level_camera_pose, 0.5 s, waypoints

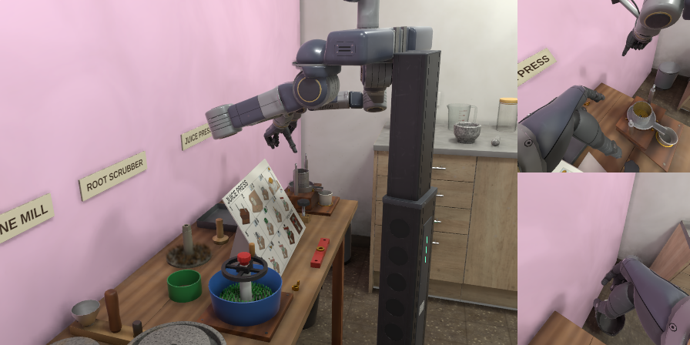R 59 474 2035, -53 84 11, 22 0 98, 18, tips 15 23 124, 15 70 125, 6 43 74, -10 40 66, -22 39 60. L 81 446 1713, 29 93 23, 63 0 -78, 96, tips 15 12 123, 23 -101 126, 6 -106 125, -10 -40 66, -22 -39 59. Base. Camera 725, -1 30 95, 100 4 0
R515619759447584511522500598018t500500500i500500500m500500500r500500500l500500500 L520611678529593523563500422096t500500500i500500500m500500500r500500500l500500500 B500500500

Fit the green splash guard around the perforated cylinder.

R515618759447584512522500598018t499500500m499500500 L491603641525595520562500422096i500496499l500500499
